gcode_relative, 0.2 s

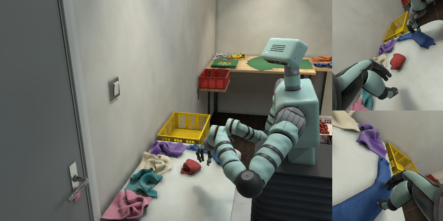R 392 -147 147, 2 -2 -100, 77 -63 3, 33, tips 13 16 104, 17 62 105, 3 63 106. L 396 177 253, -1 -1 -100, -77 64 0, 29, tips 13 -18 104, 18 -60 105, 3 -60 105. Base. Camera 160 1434 997, 29 -89 -36, -95 -30 -3

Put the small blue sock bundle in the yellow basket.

T1 G91 G1 X0.9 Y0.0 Z-16.5 A0.0 B0.0 C0.0 S33.6
T2 G91 G1 X0.0 Y0.0 Z0.0 A0.0 B0.0 C0.0 S29.5
